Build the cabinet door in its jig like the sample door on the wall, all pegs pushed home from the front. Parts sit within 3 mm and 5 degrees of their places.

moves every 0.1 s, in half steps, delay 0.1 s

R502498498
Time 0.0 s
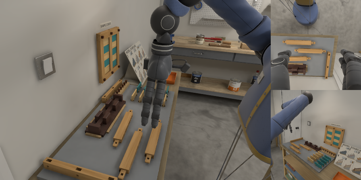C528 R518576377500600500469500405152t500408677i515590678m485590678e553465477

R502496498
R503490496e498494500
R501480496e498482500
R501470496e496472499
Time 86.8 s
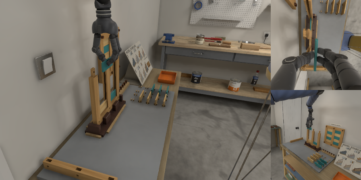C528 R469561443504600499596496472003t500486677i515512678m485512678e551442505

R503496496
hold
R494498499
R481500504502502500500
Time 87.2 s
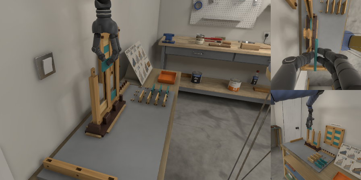C528 R469560443503600499596496472003t500486677i515512678m485512678e551442505

R468502508
R459506510502502500500
R464516507
R481526502
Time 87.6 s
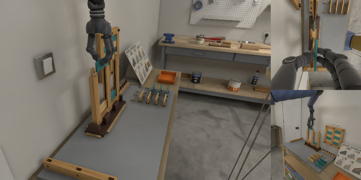C528 R461562445504600500595496470003t500486677i515512678m485512678e548443501

R496536499502500502500
R502542498
R505550497503500507500
R505552497505500517500e504526519
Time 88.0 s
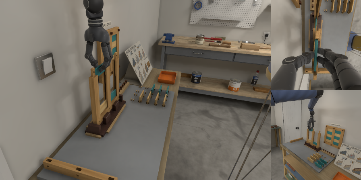C528 R460571446503600500595497470003t500486677i515512678m485512678e545448500

R507552495509500526500i500493496
R509552496510500533500
R509554496510500533500
R509556496508500532500
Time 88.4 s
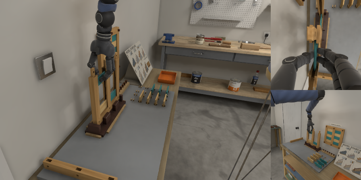C528 R460583446484598507594518471004t500485677i515511677m485512678e547453505

R505564495507500526500
R505578497503500515500i500495499e491554504
R503584496e485558495
R500580498502500502500e487558495
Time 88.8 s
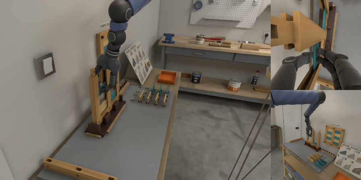C528 R461596445470595510590532472004t500485677i515511677m485512678e547461508

R502560498t500505498i500497499m500497499e491546496
R502534498t500499500i500500499m500499500e496528499
R502514498t500498500i500501500m500502500
Rt500498500i500503500m500503500
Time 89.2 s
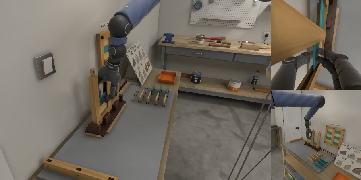C528 R461610446469595511590533472006t500483678i515512677m485512678e545470507

Rt500497499i500504500m500504500
Rt500493499i500508500m500508500
Rt500495499
Ri500505501
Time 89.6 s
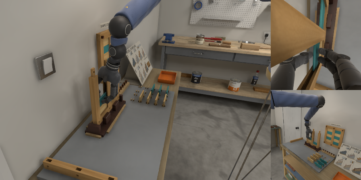C528 R461611446469594511590533472017t500478677i515517677m485518678e545471507

Ri500503501
R503490496t500501500
R503478496
R505460497
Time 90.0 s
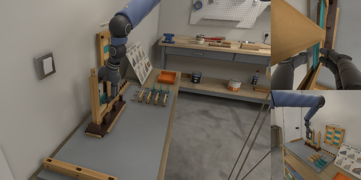C528 R461610445469594511590533472022t500477677i515521678m485521678e545470507

R509448496
R529450490
R553460482498500498500e514474513
R576478479498500491500e515480515
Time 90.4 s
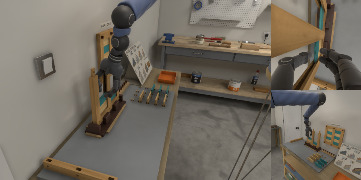C528 R465600444469594511590533472021t500477677i515521678m485521678e547465509

R592496480497500485500t500502500i500498500m500498500e515492517
R589512506495500483500t500503499i500498499
R573524540493500482500t500501500i500498500m500499500
R559534570495498483500t500502500i500498500m500499500
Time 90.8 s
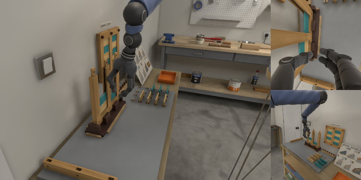C528 R483600444478597508593524471018t500479676i515520678m485520678e552461514

R548538592497498487500t500500501i500499500e552520564
R545538599496500489500
R543536599496500489500e568548575
R543536599498500489500e570558574
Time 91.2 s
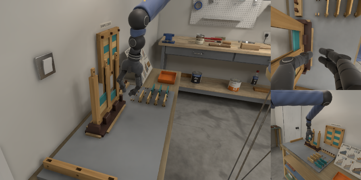C528 R494609464487599504595514471017t500479677i515519678m485519678e563466528

R544538601498500489500e567542563
R543536599498500491500e559524549
R541538598498500491500e567542553
R543536599498500491500e569554551
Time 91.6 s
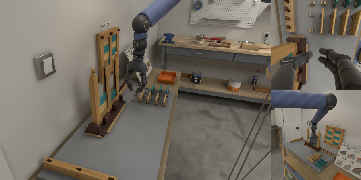C528 R503618486494600502596506471017t500479677i515519678m485519678e577474541

R545536599498500489500
R539540588498498491500
R530540574499498494500
R523534548499500494500
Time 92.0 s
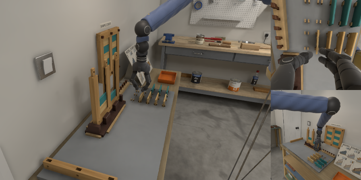C528 R512627507501600499596499472017t500479677i515519678m485519678e590482551

R512524521
R503510505
hold
hold
